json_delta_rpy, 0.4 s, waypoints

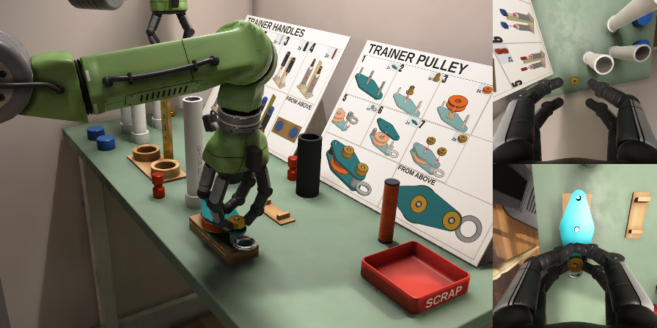R 384 -87 66, -6 12 -99, 89 46 0, 0, tips 18 -5 143, 18 4 142, -18 17 146, -18 -17 147. L 286 591 194, 1 -4 -100, -98 -20 0, 36, tips 18 26 147, 18 -26 147, -18 -26 147, -18 26 147. Base. Camera 325 -807 455, 10 92 -39, 99 -11 0

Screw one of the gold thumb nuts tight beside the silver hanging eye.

{"right": {"position": {"x": 3.1, "y": 3.4, "z": -0.3}, "rotation": {"roll": 0.3, "pitch": 0.1, "yaw": -18.0}, "thumb": {"thumb_x": -0.1, "thumb_y": 23.1, "thumb_z": -15.0}, "index": {"index_x": 0.0, "index_y": -32.0, "index_z": -24.0}, "middle": {"middle_x": 0.0, "middle_y": -45.1, "middle_z": -30.0}, "ring": {"ring_x": 0.0, "ring_y": 46.5, "ring_z": -31.9}}, "left": {"position": {"x": -0.1, "y": 0.5, "z": -0.3}, "grip": 0.29, "thumb": {"thumb_x": 0.0, "thumb_y": -0.1, "thumb_z": 0.2}, "index": {"index_x": 0.0, "index_y": -0.3, "index_z": 0.1}, "middle": {"middle_x": 0.0, "middle_y": 0.1, "middle_z": 0.2}, "ring": {"ring_x": 0.0, "ring_y": 0.1, "ring_z": 0.0}}, "base": {"forward": -0.1, "left": -0.1, "turn_left": 0.0}}
